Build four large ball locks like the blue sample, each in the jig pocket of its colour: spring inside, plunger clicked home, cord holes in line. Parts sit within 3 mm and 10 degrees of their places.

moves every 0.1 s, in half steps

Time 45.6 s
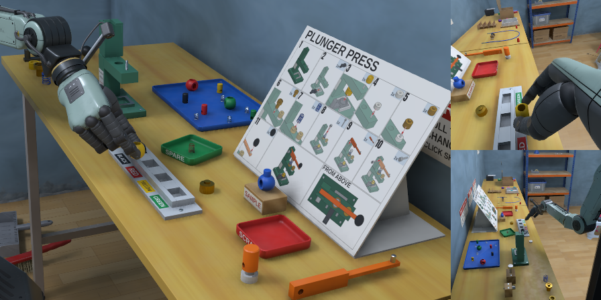C523 R465632556564576505507500400014t519532649i520578650m508554576r487551567e359589641

R508504501
R516508502
R531512502
R541518502
R545524502
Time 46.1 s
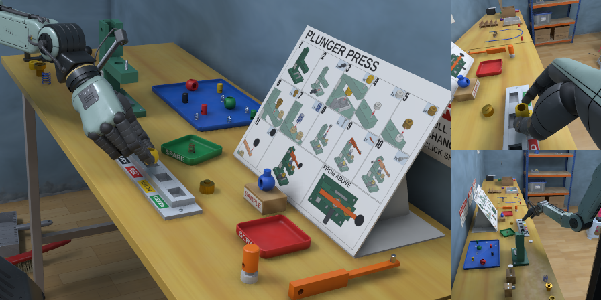C523 R472635556564576505507500400014t519532649i520578650m508554576r487551567e363587639

R541528502
R527528502
R510528503
R502522500
R498516500
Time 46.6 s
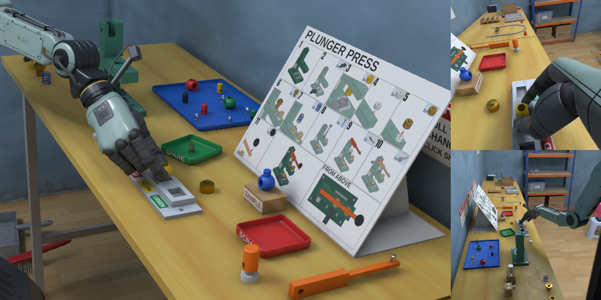C523 R477642557564576505507500400014t519532648i520578650m508554576r487551567e369585636

R498508500
hold
hold
Rt501507498i501492498
Rt500502499i500497499
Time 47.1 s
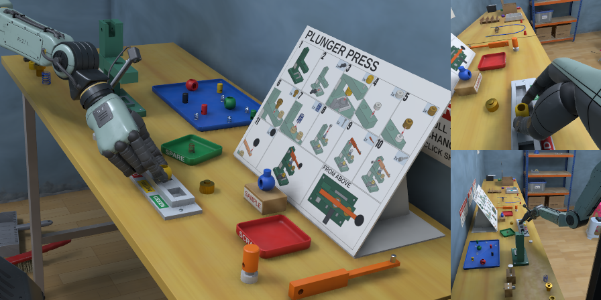C523 R477643557564576505507500400015t520532648i520578650m508554576r487551567e369585636

Rt500499500i500501500
hold
Rt500499500i500501500
Ri500501500
Rt499497500i499503500
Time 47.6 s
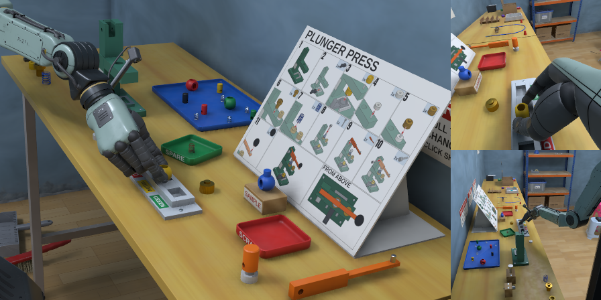C523 R477643557564576505507500400017t520531648i520580650m508554576r487551567e369585636

Rt499493500i499508499m500499503r500499503
Rt499493500i499508499m500500507r500497507
Rt499494500i499507499m500500507r500497508
R500500500t499496500i500502500m500500507r500499507
R500490500t499499501i500502501m500499508r500500506
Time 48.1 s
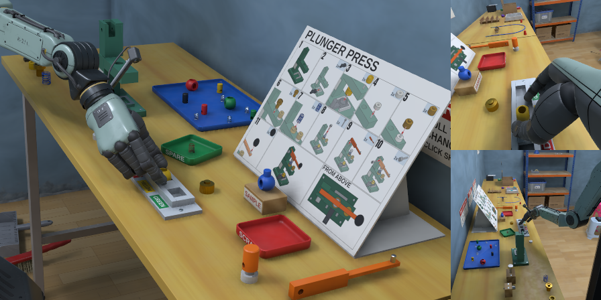C523 R477643557564577505507500400028t519524648i519588649m508553585r487548577e369585636

R500476502t500505500i501497500m500499505r500500503
R500454502499492494500t501510499i501493499m500500499r500500498
R501438506501484490500t501512498i501490498m500500496
R500428514502476486500t499498501i499500501m500500502r500500501
R503424522504470485500t499497501i499502501
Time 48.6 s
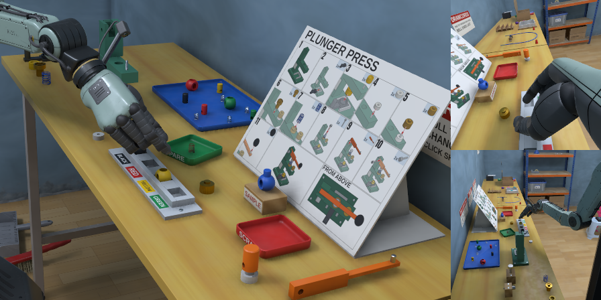C523 R477628559569571514521500402018t520531648i520584650m508552588r487548578e365586637

R507428531504466487500t499494501i499503501m500500503r500500503
R510430541503464490500t500497500m500501501
R510438553503462492500
R511446559503462495500
R514454567502462498500
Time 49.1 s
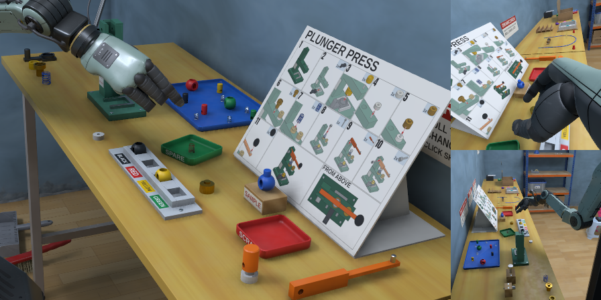C523 R480611574564566539552500414023t519527649i520585650m508552589r487548580e363586636

R517462572502462498500
R518472580502462500500
R517480587502462502500
R517490592500462500500
R520498596500462500500
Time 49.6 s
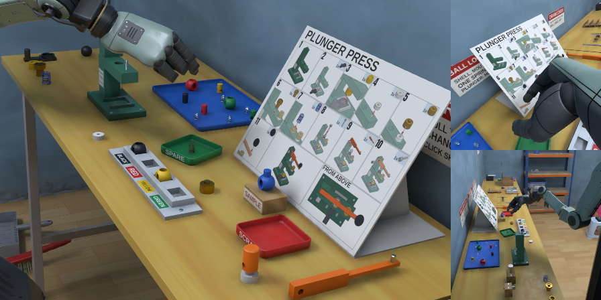C523 R483605598547566558578499437023t519527649i520585650m508553589r487548580e366585636

R518506598500462502500
R519512600500462502500
R519522602500462500500
R519528602500462500500
R517532601500464502500
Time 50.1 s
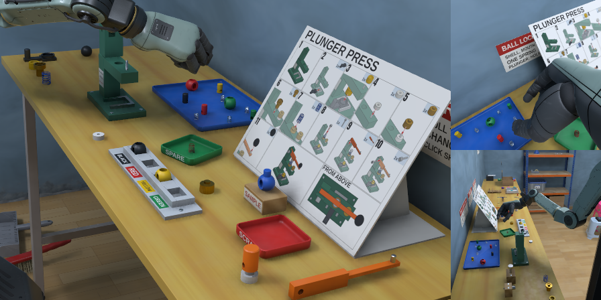C523 R487610626524567570595499469023t519527649i520585650m508553589r487548580e371584639

R516534599500464502500
R516538597500464500500
R514542597498464500500
R514544597496464501500
R512546597496464501500
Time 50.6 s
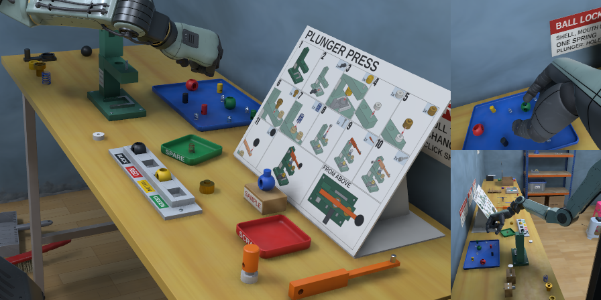C523 R490621653498569572600500503023t519527649i520585650m508553589r487548580e381581641

R510546596494464499500
R507548594490466497500
R504544586488472498500
R500536573488476498500
R499524551492484497500
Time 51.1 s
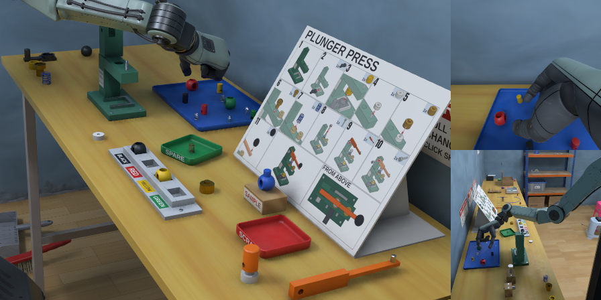C523 R490633676480575563595500531023t519527649i520585650m508553589r487548580e392575647

R498514531494490499500
R500506512
R500500502500500498500
hold
hold
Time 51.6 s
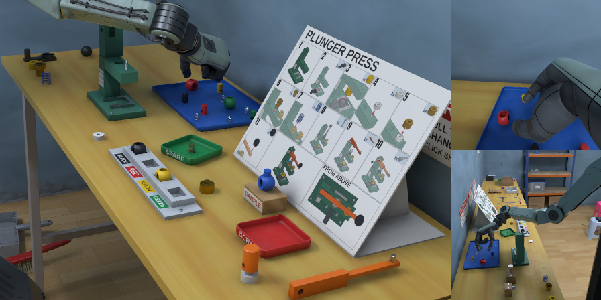C523 R490634678479577561594500533023t519527649i520585650m508553589r487548580e393575649

R499504508
R494512517
R488522530
R486528540
R484534545
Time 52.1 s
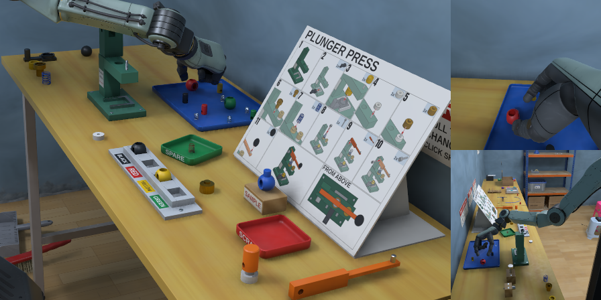C523 R488640686479577561594500533023t519527649i520585650m508553589r487548580e391577651

R485534538
R490530526
R495524509
R500512502
hold
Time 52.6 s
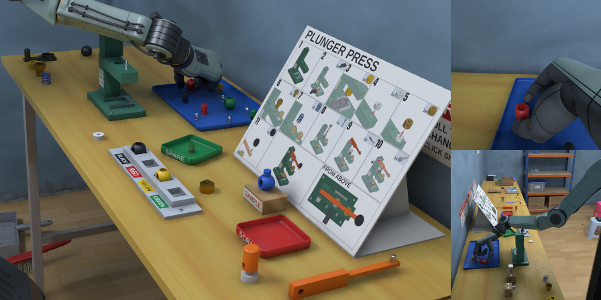C523 R486646690479577561594500533023t519527649i520585650m508553589r487548580e390577654

hold
hold
Rt500504500i500496500
Rt500508500i501493500
Rt500510500i501490500
Rt500504500i501495500
